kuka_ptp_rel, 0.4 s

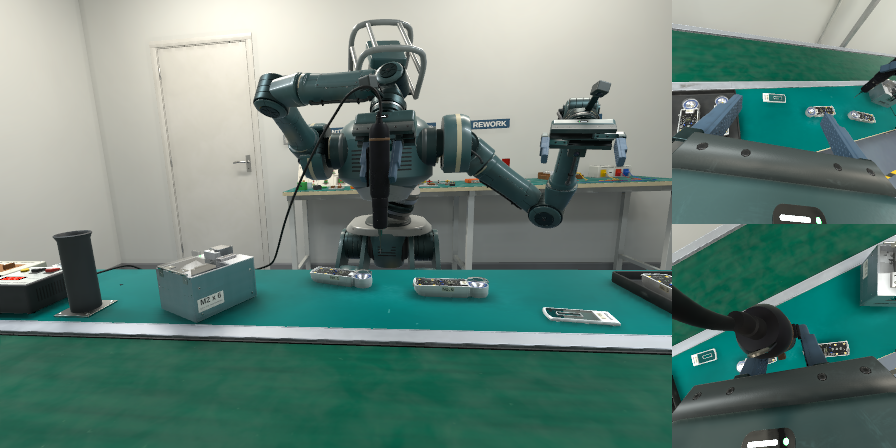R joints 116 5 -99 84 -98 84 -93, 534 36 989, 55 -8 -83, -13 -99 1, 40. L joints -3 48 54 130 -97 89 -1, 383 411 1002, 83 -28 -48, -28 -96 8, 110. Torso joints 267. Base. Camera 1145 102 1019, -96 -23 -19, -23 97 -4

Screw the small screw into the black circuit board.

R: PTP_REL {A1 -3.79, A2 -10.28, A3 2.45, A4 -9.81, A5 -0.80, A6 -7.68, A7 -14.15}
R: GRIP(22.4)
L: PTP_REL {A1 0.02, A2 0.04, A3 -0.04, A4 0.04, A5 -0.02, A6 -0.01, A7 0.06}
